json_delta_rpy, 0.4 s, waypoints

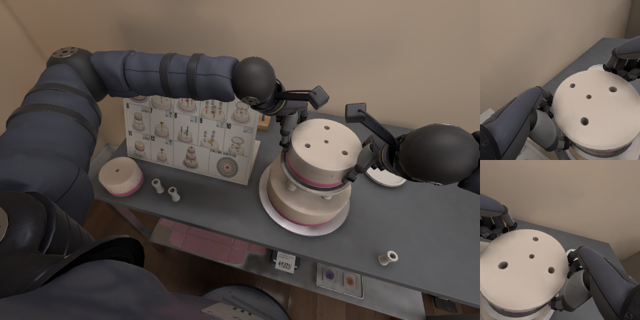R 479 -72 199, 4 24 -97, 98 -20 -1, 45, tips 10 7 124, 12 88 125, 6 44 71, -10 40 63, -21 39 57. L 505 64 200, -5 -26 -97, -98 17 1, 44, tips 10 -6 124, 12 -88 125, 6 -44 70, -10 -40 62, -22 -40 57. Base. Head 25 53. Camera 118 32 592, 55 26 -80, 42 -91 0

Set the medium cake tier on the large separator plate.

{"right": {"position": {"x": -1.0, "y": 4.1, "z": -7.3}, "rotation": {"roll": 1.0, "pitch": -0.6, "yaw": 1.1}, "grip": 0.31, "thumb": {"thumb_x": 5.2, "thumb_y": 2.7, "thumb_z": 0.4}, "index": {"index_x": 2.7, "index_y": -3.6, "index_z": 0.6}, "middle": {"middle_x": 0.0, "middle_y": 0.0, "middle_z": 0.4}, "ring": {"ring_x": -0.1, "ring_y": 0.1, "ring_z": 0.4}, "little": {"little_x": 0.7, "little_y": 0.0, "little_z": 1.3}}, "left": {"position": {"x": -2.9, "y": -5.4, "z": -8.6}, "rotation": {"roll": -0.1, "pitch": -0.2, "yaw": -0.8}, "grip": 0.30, "thumb": {"thumb_x": 4.8, "thumb_y": -2.1, "thumb_z": 0.6}, "index": {"index_x": 3.5, "index_y": 3.9, "index_z": 0.3}, "middle": {"middle_x": 0.0, "middle_y": 0.0, "middle_z": 0.2}, "ring": {"ring_x": -0.1, "ring_y": 0.0, "ring_z": 1.2}, "little": {"little_x": 0.3, "little_y": 0.5, "little_z": 0.4}}, "head": {"pan": -0.5, "tilt": 0.0}}
